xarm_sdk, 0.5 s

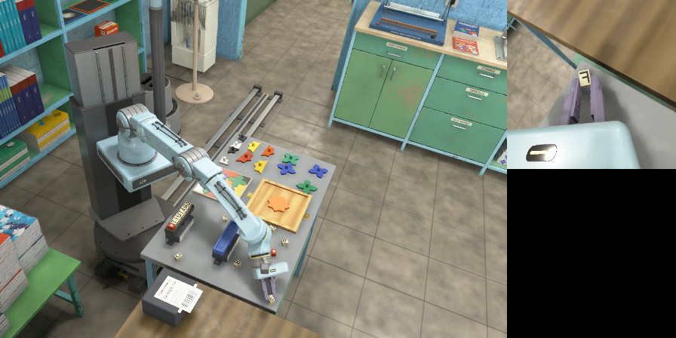R 929 -37 18, 75 -30 -59, -37 -93 0, 14. Base. Camera 1369 -629 1140, -53 54 -65, 64 76 11
arm.set_servo_cartesian([929.3, -36.8, 18.0, -179.9, -53.6, -22.1])
arm.set_gripper_position(167)
base.move(0.0, 0.0, 0.0)

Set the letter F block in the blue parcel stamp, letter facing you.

arm.set_servo_cartesian([913.1, -26.1, 37.5, -179.5, -52.9, -25.4])
arm.set_gripper_position(74)
base.move(0.1, 0.1, 0.0)
